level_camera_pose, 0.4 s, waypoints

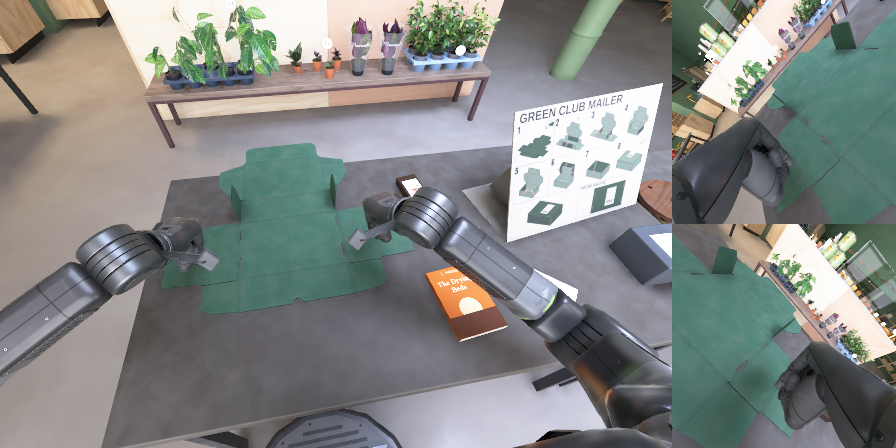R 88 519 406, 3 99 13, -38 -11 92, 0, tips 21 44 80, 17 48 124, 7 43 74, -10 40 66, -22 39 60. L -275 517 340, -8 99 11, -3 10 -99, 0, tips 21 -44 80, 18 -45 124, 6 -44 74, -10 -40 67, -22 -39 60. Base. Head -10 48. Camera 596, 1 77 64, 100 -1 0
R522630352503599513462489592000t500500500i500500500m500500500r500500500l500500500 L431629335492599511497510401000t500500500i500500500m500500500r500500500l500500500 B500500500 E500500

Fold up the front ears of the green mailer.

R531644339533593516460498592000 L427643320463593504494502400000t500499501i500498500r500500501
